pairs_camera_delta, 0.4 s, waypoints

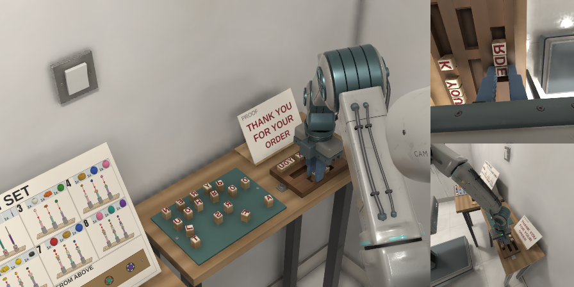R 238 70 1502, 3 77 64, 63 48 -60, 16. Base. Camera 1056, -3 -76 -64

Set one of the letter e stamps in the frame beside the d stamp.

position x=+0 y=+0 z=+0 rotation rx=-0.1 ry=+0.1 rz=+0.0 grip=+11 | base forward=+0 left=+0 turn_left=+0.0
